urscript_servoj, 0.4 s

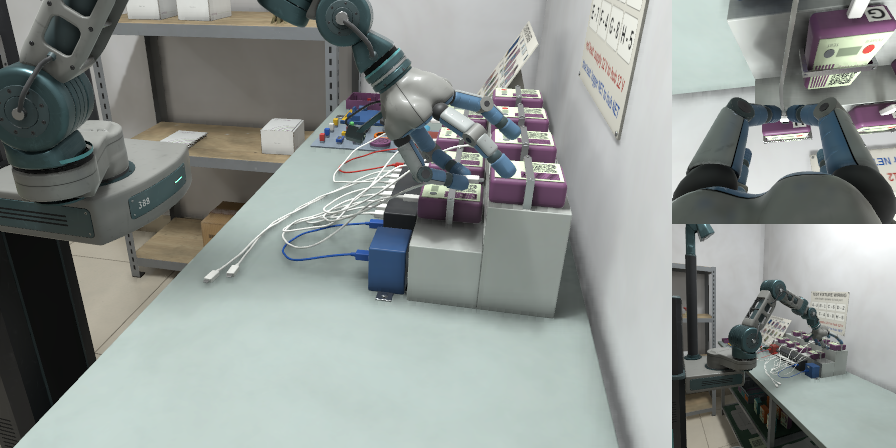R joints 64 -81 27 93 9 20 -31, 703 -21 990, 65 5 -76, 55 66 52, 86, tips 0 -17 156, 18 0 156, 0 88 157, -87 0 158. Torso joints 571. Base. Camera 743 -795 1276, -26 86 -44, 96 28 -1
servoj([1.1101, -1.4207, 0.4684, 1.6301, 0.1641, 0.3417, -0.5347])
rq_move(118)
set_thumb([0.000, -0.017, 0.156])
set_index([0.018, 0.000, 0.156])
set_middle([0.000, 0.088, 0.157])
set_ring([-0.087, 0.000, 0.158])
set_torso([0.571])
set_base([0.000, 0.000, 0.0000])

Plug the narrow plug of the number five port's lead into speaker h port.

servoj([1.0894, -1.3964, 0.4837, 1.6008, 0.1625, 0.3593, -0.5317])
rq_move(143)
set_thumb([0.000, 0.008, 0.141])
set_index([-0.019, 0.000, 0.130])
